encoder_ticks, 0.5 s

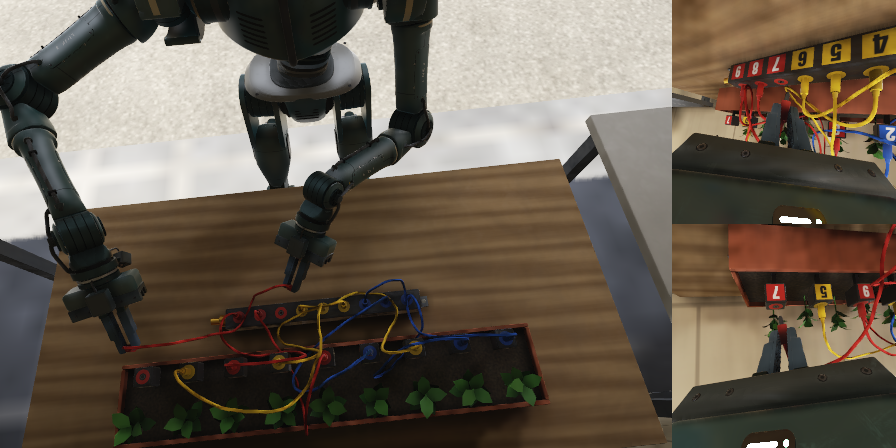R joints 67 61 -76 91 55 -35 24, 637 -329 1022, 78 17 -61, -28 96 -10, 11. L joints 25 6 -44 97 7 -62 14, 531 -48 933, 68 -40 -62, 56 83 7, 11. Torso joints 470. Base. Camera 752 58 1729, -40 -1 -92, 8 100 -4
2813,2743,1179,3082,2676,1653,2316,11,2336,2111,1545,3156,2125,1346,2207,11,470,0,0,2048

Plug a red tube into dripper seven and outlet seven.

2771,2680,1199,2984,2535,1751,2490,0,2326,2037,1562,3021,2023,1518,2283,0,470,0,0,2048
